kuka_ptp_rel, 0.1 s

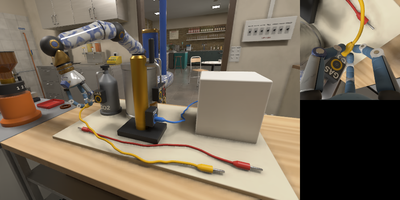R joints -9 63 -30 51 39 86 66, 641 33 898, -17 25 -95, 10 -96 -27, 15, tips 0 -19 146, 12 8 145, -10 7 145. Torso joints 519. Base. Camera 1047 530 1114, -85 -39 -34, -41 91 -4

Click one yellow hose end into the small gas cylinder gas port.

PTP_REL {A1 0.01, A2 -0.95, A3 -0.67, A4 2.81, A5 2.14, A6 -0.89, A7 -2.24}
GRIP(0.2)
SET_index({index_x -1.0, index_y -0.5, index_z -0.5})
SET_middle({middle_x 1.0, middle_y -0.5, middle_z 0.0})
